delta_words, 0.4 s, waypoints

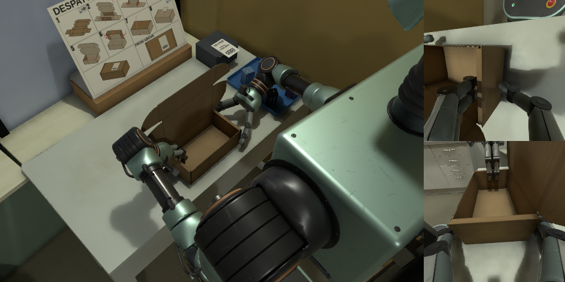R 67 888 725, -63 47 -62, -71 0 71, 126, tips 0 -74 146, 12 73 147, -12 74 147. L -85 886 576, 34 87 35, -61 49 -62, 20, tips 0 16 143, 12 -22 146, -12 -22 146. Base. Camera 926, 2 80 60, 100 -3 0

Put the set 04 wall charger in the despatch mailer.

R right 20 up 2 away 22 ccw 1t500501500i500498500m500498500 L left 2 up 30 near 3 open 19t500513503i500495500m500495500 B500500500
